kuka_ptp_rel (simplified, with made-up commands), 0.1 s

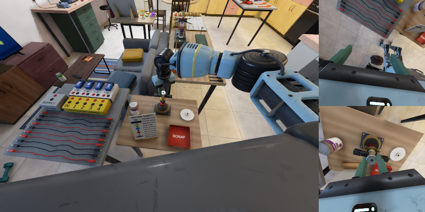R joints 109 18 -100 71 -90 79 41, 579 -103 188, -1 -1 -100, 22 -98 1, 28. L joints 43 118 7 117 126 -100 27, 308 430 510, 0 0 -100, 0 -100 0, 110. Torso joints 433. Base. Head -9 55. Camera 170 -12 652, 57 -9 -82, -16 -99 0

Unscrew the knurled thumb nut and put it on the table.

R: PTP_REL {A1 -0.05, A2 0.05, A3 0.10, A4 0.13, A5 -0.25, A6 0.09, A7 -12.13}
R: GRIP(14.0)
